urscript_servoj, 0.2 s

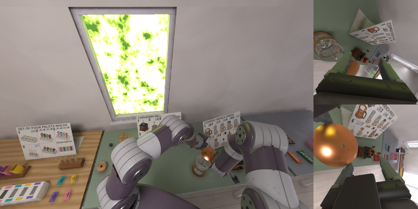R joints -7 26 34 120 33 -49 -81, 469 -234 1178, 67 -33 -67, 52 -43 74, 80. L joints -31 29 49 73 -14 -20 -73, 539 -118 1177, 60 -45 -66, 61 -29 74, 80. Torso joints 986. Base. Camera 23 30 1871, 71 28 -65, 37 -93 0
servoj([-0.1163, 0.4599, 0.5991, 2.0874, 0.5738, -0.8488, -1.4166]) # right
rq_move(37) # right
servoj([-0.5365, 0.5072, 0.8515, 1.2818, -0.2457, -0.3518, -1.2739]) # left
rq_move(37) # left
set_torso([0.986])
set_base([0.000, 0.000, 0.0000])

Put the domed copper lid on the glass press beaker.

servoj([-0.1173, 0.4625, 0.6033, 2.0810, 0.5610, -0.8531, -1.3960]) # right
servoj([-0.5402, 0.5120, 0.8495, 1.2821, -0.2560, -0.3583, -1.2522]) # left
set_base([0.000, 0.000, -0.0003])
